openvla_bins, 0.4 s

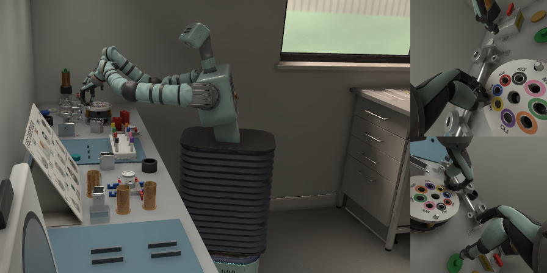R -579 -248 2381, -7 95 32, -81 13 -56, 70, tips 13 -3 105, 20 78 106, 5 82 105. L -580 -163 2245, -6 98 19, 99 9 -14, 10, tips 14 -26 105, 20 -50 106, 5 -48 105. Base. Camera 713, 6 -94 -32

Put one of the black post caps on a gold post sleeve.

128 128 128 128 128 128 114 128 139 128 128 118 128 128 116 128 128 128 128 128 128 128 62 128 133 128 128 121 128 128 122 128 128 128 128
